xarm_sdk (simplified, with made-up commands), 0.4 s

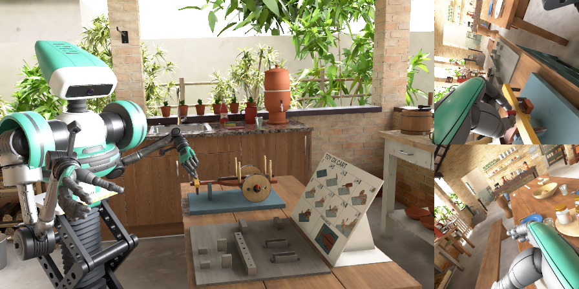R 523 -327 351, 91 23 -34, 27 -96 8, 96, tips 15 -12 123, 21 106 124, 4 106 125, -13 107 122, -28 104 102. L 156 490 140, 48 23 -85, -50 86 -5, 2, tips 15 -35 124, 16 -58 126, 6 -45 63, -10 -43 56, -22 -42 51. Base. Camera 1150 -837 603, -54 82 -19, 84 54 -4
right.set_servo_cartesian([522.7, -327.1, 351.1, 167.5, -69.4, 27.5])
right.set_gripper_position(850)
right.move_thumb(15.0, -12.1, 123.1)
right.move_index(21.1, 105.7, 124.2)
right.move_middle(4.0, 106.3, 125.3)
right.move_ring(-12.5, 106.7, 121.6)
right.move_little(-28.1, 104.4, 102.2)
left.set_servo_cartesian([156.4, 490.3, 140.4, -176.5, 31.8, -148.0])
left.set_gripper_position(14)
left.move_thumb(15.0, -35.1, 124.1)
left.move_index(15.9, -58.1, 125.9)
left.move_middle(6.4, -45.2, 62.7)
left.move_ring(-10.0, -43.2, 55.8)
left.move_little(-21.8, -41.6, 50.6)
base.move(0.0, 0.0, 0.0)

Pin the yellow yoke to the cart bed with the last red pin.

right.set_servo_cartesian([522.9, -327.0, 351.0, 167.6, -69.4, 27.5])
left.set_servo_cartesian([156.5, 490.5, 139.9, -176.5, 31.8, -148.0])
left.set_gripper_position(68)
left.move_thumb(15.0, -30.5, 124.2)
left.move_index(14.9, -62.8, 125.8)
left.move_middle(6.3, -45.2, 62.5)
left.move_ring(-10.3, -42.6, 56.1)
left.move_little(-21.3, -41.1, 51.5)
